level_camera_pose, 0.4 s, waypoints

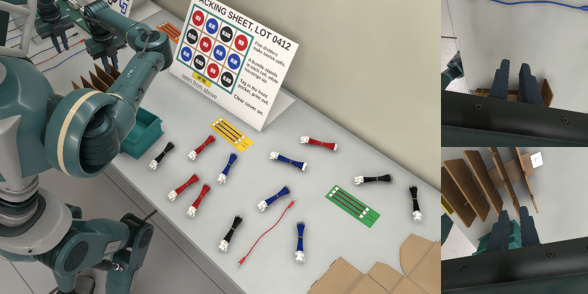R -351 1006 1122, 1 100 0, 81 0 59, 16. L -533 1008 1223, 0 100 0, 81 0 59, 16. Base. Camera 1132, 0 78 62, 100 0 0
R412751530501600500581500559016 L367752556500600500581500559016 B500500500

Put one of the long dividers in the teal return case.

R412751530501600500581499559016 L367752555500600500580499559016 B545479567
